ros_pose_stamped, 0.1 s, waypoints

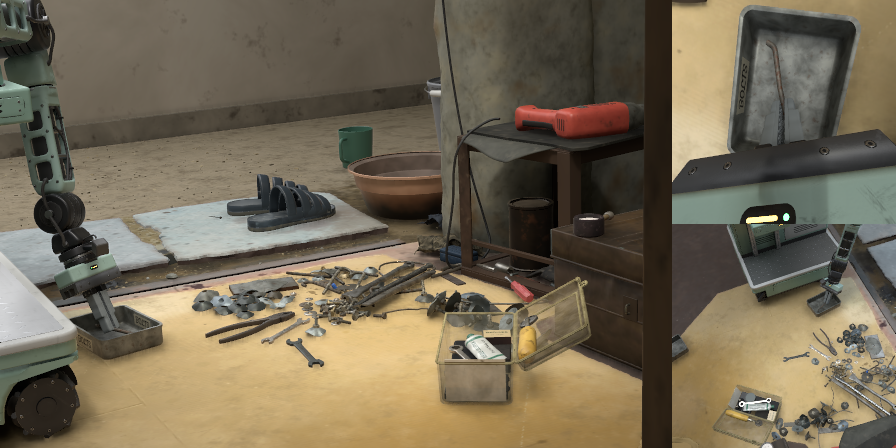R 461 94 29, 20 -36 -91, -87 -49 0, 4. Camera -26 -1762 657, 45 86 -24, 88 -47 -6
pose: {position: {x: 0.4607, y: 0.0935, z: 0.0287}, orientation: {x: 0.845, y: -0.491, z: 0.183, w: 0.109}}
gripper: {position: 0.0044}

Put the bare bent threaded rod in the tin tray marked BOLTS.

pose: {position: {x: 0.4603, y: 0.0944, z: 0.0211}, orientation: {x: 0.845, y: -0.491, z: 0.183, w: 0.109}}
gripper: {position: 0.0000}
